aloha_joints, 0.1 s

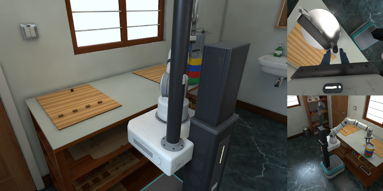R joints 59 34 73 0 73 -113, 384 -526 252, 0 1 -100, -81 58 0, 29. Torso joints 484. Base. Camera -424 579 541, 69 -57 -43, -64 -77 -1
[1.021, 0.588, 1.275, 0.007, 1.281, -1.973, 0.26, 0.484, 0.000, 0.000, 0.000]

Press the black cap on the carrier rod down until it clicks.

[1.021, 0.587, 1.268, 0.007, 1.291, -1.972, 0.26, 0.484, 0.000, 0.000, 0.000]
